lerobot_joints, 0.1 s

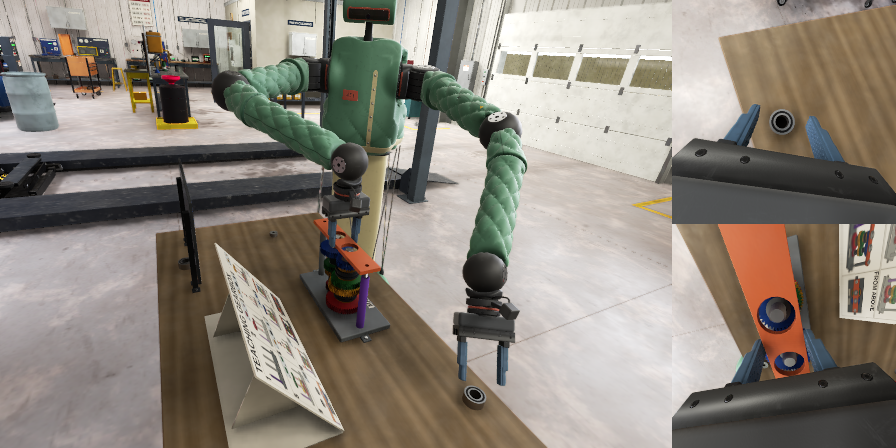R joints 88 16 -101 76 -90 78 26, 891 52 956, 0 0 -100, 55 -83 0, 53. L joints 83 26 -119 44 -94 28 36, 1147 379 824, 61 3 -79, 5 -100 0, 65. Torso joints 751. Base. Camera 1712 137 1395, -89 -12 -43, -16 99 6
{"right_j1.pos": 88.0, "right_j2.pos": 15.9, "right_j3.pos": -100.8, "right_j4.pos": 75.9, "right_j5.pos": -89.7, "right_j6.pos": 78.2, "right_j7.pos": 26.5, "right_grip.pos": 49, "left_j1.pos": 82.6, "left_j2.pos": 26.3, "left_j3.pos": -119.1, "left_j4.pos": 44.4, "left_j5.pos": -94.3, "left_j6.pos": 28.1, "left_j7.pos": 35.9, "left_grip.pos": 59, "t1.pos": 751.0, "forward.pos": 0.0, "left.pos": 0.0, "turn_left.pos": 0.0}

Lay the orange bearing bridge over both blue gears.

{"right_j1.pos": 88.1, "right_j2.pos": 15.8, "right_j3.pos": -101.5, "right_j4.pos": 75.7, "right_j5.pos": -89.4, "right_j6.pos": 77.7, "right_j7.pos": 26.4, "right_grip.pos": 37, "left_j1.pos": 82.7, "left_j2.pos": 26.3, "left_j3.pos": -119.1, "left_j4.pos": 44.4, "left_j5.pos": -94.4, "left_j6.pos": 28.1, "left_j7.pos": 35.9, "left_grip.pos": 59, "t1.pos": 750.9, "forward.pos": -0.1, "left.pos": -0.1, "turn_left.pos": 0.0}
